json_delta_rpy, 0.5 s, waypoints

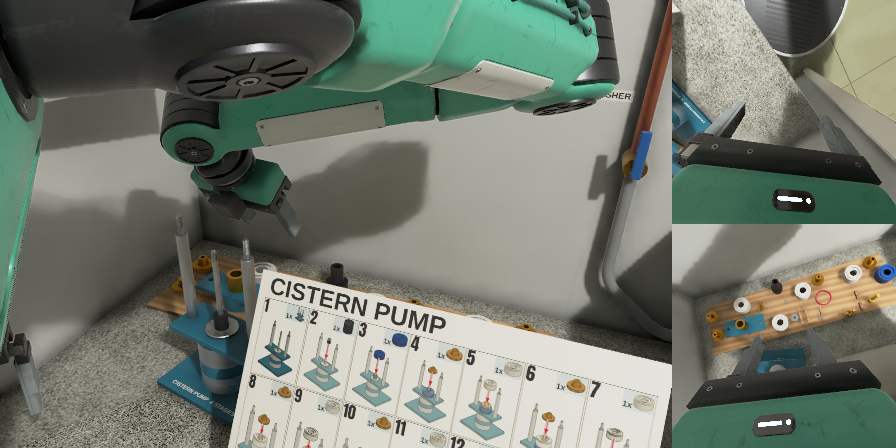R 475 -365 1048, 37 -44 -82, -77 -63 0, 65. L 347 2 942, 0 0 -100, 0 100 0, 110. Base. Camera -203 -198 1402, 83 -32 -46, -36 -93 0

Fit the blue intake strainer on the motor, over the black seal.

{"right": {"position": {"x": -48.8, "y": -172.4, "z": -58.3}, "rotation": {"roll": -0.5, "pitch": 0.0, "yaw": -14.7}, "grip": 0.66}, "left": {"position": {"x": 0.1, "y": 0.3, "z": -0.3}, "rotation": {"roll": -0.1, "pitch": 0.0, "yaw": 0.0}}, "base": {"forward": 0.1, "left": 0.0, "turn_left": 0.0}}
